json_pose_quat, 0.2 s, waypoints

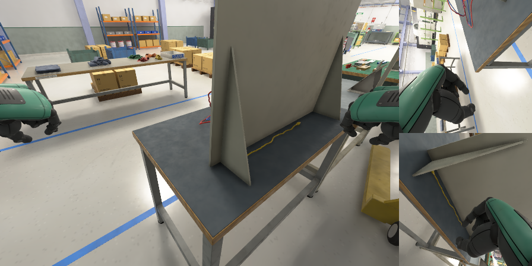R 425 -344 301, 36 -48 -80, 80 60 0, 11, tips 15 29 124, 15 65 126, 7 43 74, -10 41 66, -22 39 60. L 427 339 305, 37 49 -79, -80 60 0, 10, tips 15 -29 124, 15 -65 126, 6 -43 74, -10 -40 66, -21 -39 59. Base. Head 0 28. Camera 132 -1 498, 84 0 -54, 0 -100 0
{"right": {"position": [0.425, -0.344, 0.301], "rotation": [0.285, 0.422, 0.848, -0.144], "gripper": 0.011, "thumb": [0.015, 0.029, 0.124], "index": [0.015, 0.065, 0.126], "middle": [0.007, 0.043, 0.074], "ring": [-0.010, 0.041, 0.066], "little": [-0.022, 0.039, 0.060]}, "left": {"position": [0.427, 0.339, 0.305], "rotation": [0.288, -0.424, 0.847, 0.143], "gripper": 0.010, "thumb": [0.015, -0.029, 0.124], "index": [0.015, -0.065, 0.126], "middle": [0.006, -0.043, 0.074], "ring": [-0.010, -0.040, 0.066], "little": [-0.021, -0.039, 0.059]}, "base": [0.000, 0.000, 0.000], "head": [0.001, 0.481]}

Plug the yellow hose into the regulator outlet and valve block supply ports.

{"right": {"position": [0.426, -0.343, 0.301], "gripper": 0.010, "index": [0.015, 0.065, 0.125], "middle": [0.007, 0.043, 0.073], "little": [-0.021, 0.039, 0.059]}, "left": {"position": [0.428, 0.339, 0.304], "rotation": [0.287, -0.424, 0.847, 0.144], "gripper": 0.011, "middle": [0.006, -0.043, 0.075]}, "base": [0.002, -0.051, 0.063]}
